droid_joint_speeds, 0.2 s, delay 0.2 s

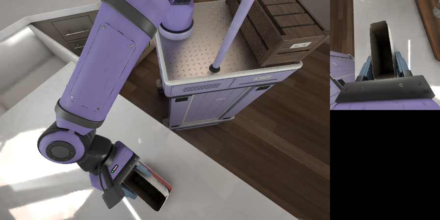R joints -82 51 -34 83 82 71 60, 478 654 178, -52 53 -68, 71 71 1, 48. Camera 407 639 569, -7 -39 -92, -99 16 0

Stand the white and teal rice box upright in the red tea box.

[0.03, 0.05, 0.05, 0.01, 0.03, -0.04, -0.07, 0.52]
